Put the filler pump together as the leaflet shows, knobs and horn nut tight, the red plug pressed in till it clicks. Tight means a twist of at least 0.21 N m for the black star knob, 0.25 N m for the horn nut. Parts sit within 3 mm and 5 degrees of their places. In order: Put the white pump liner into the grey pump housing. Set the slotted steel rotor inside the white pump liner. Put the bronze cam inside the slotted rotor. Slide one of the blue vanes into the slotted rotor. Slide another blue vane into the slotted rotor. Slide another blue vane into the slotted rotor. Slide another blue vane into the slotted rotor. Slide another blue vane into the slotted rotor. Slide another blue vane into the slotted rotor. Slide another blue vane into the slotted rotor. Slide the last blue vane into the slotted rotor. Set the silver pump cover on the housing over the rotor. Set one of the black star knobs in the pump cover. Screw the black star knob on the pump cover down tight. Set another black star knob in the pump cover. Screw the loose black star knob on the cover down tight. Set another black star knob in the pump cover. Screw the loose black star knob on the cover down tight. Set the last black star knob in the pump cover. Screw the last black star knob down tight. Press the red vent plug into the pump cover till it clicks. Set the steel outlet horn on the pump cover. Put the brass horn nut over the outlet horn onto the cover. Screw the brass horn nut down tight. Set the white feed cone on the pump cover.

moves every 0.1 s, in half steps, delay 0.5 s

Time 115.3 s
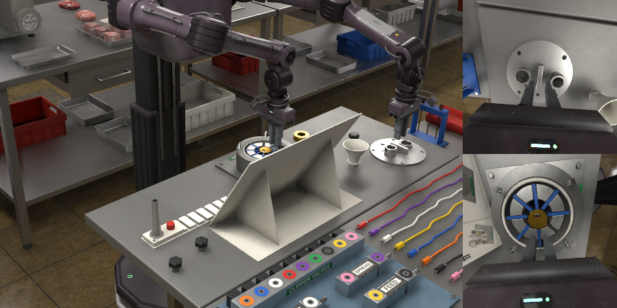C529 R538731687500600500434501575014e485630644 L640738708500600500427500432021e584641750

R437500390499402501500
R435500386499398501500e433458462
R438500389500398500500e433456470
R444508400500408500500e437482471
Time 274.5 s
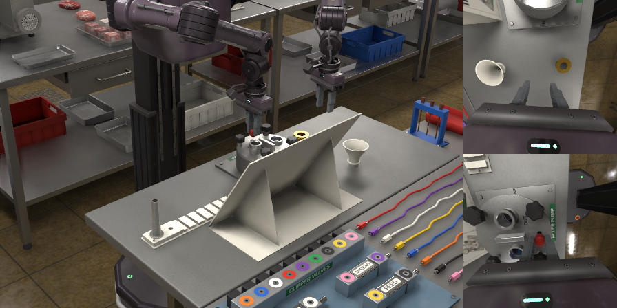C529 R521727692500600500433500574021e481623640 L579717716500600499446501584042e584618784

hold
L497498500
R497500500
hold
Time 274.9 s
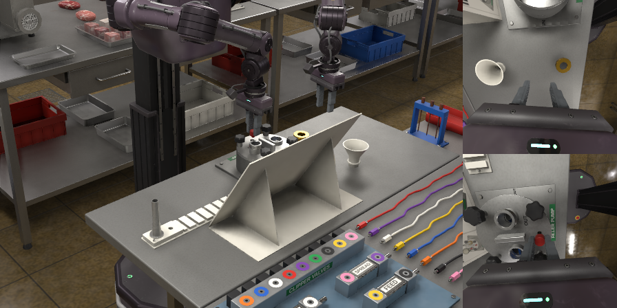C529 R521727691500600500433500574021e481623640 L579717716500600499446501584042e584618784

hold
R494506500
R494512500
R497514500
R497516500
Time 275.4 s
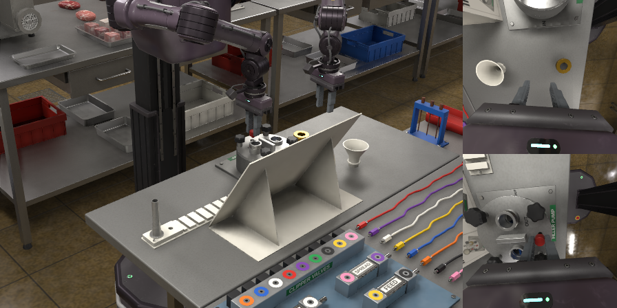C529 R521727691500600500433500574021e481623640 L579717716500600499446501584042e584618784

R497516500499498499500
R499516501
R497520500
R497524500
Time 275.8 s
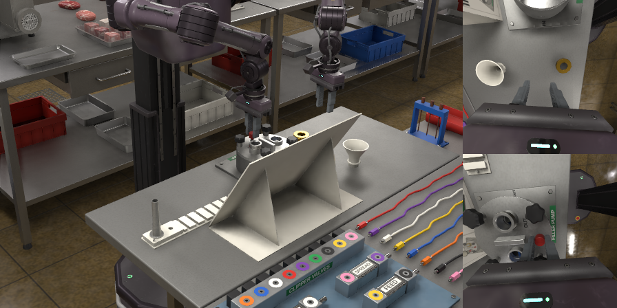C529 R520730691500600500433500574021e481625640 L578717716500600499446501584042e584618784

hold
R499522501
hold
hold
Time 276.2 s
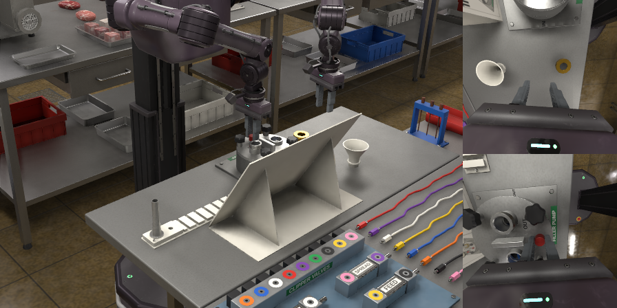C529 R520731691500600499433501574021e481626640 L578717716500600499446501584042e584618784

R499512501
R499504501
R499500501
R499496501
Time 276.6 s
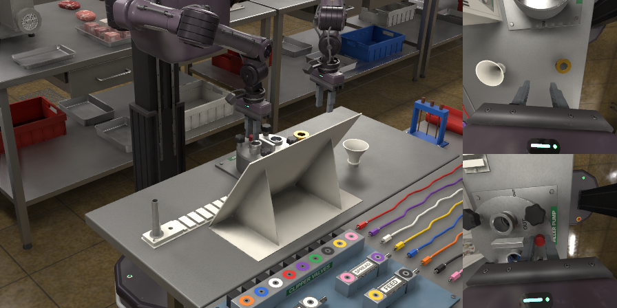C529 R520732691500600499432501574021e482626640 L578717716500600499446501584042e584618783

Re500492500
hold
hold
hold
R499494501501500499510
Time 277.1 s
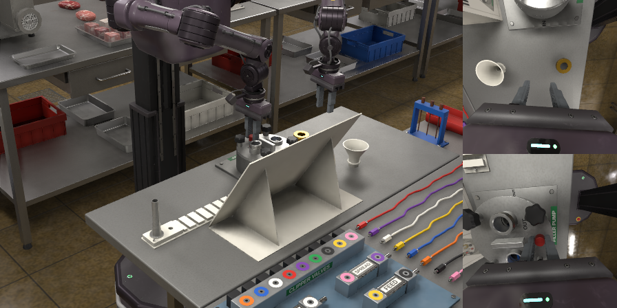C529 R520732691500600499432500574021e481626640 L579717716500600499446500584042e584618784

hold
hold
hold
hold
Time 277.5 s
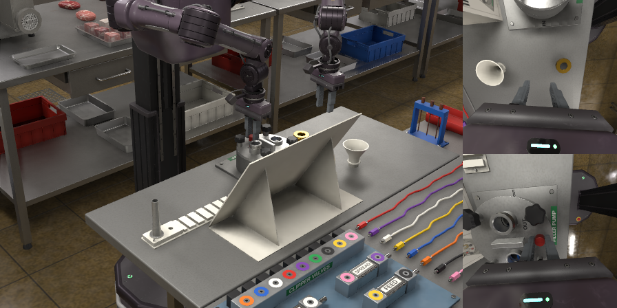C529 R520732691500600499433501574021e482625640 L579717716500600499446501584042e584618784

hold
hold
hold
hold
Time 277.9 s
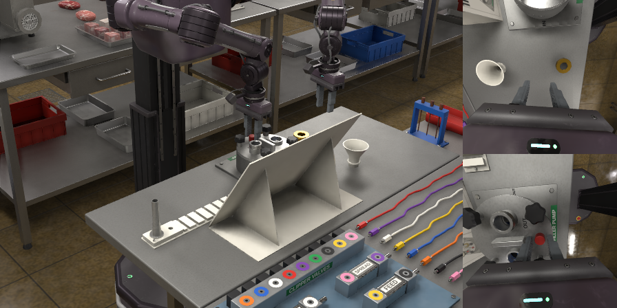C529 R521731691501600500433501574031e481625640 L579717716500600499446501584042e584618784

hold
R496500502
R497502503
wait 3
R496472502 L493502502499488501500
R496442499500500500508 L488506505497474503528
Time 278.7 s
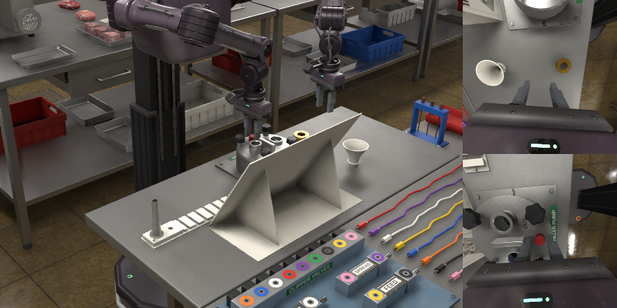C529 R520731691500600500433500574031e481625640 L579717716500600499446501584042e584618784

R489426488 L482514511493452507500
R479428473 L478520513488432511500e490538547
R461454447e444466461 L477522511485424511500
R447484421e428476452 L478524513485420508500e479540559
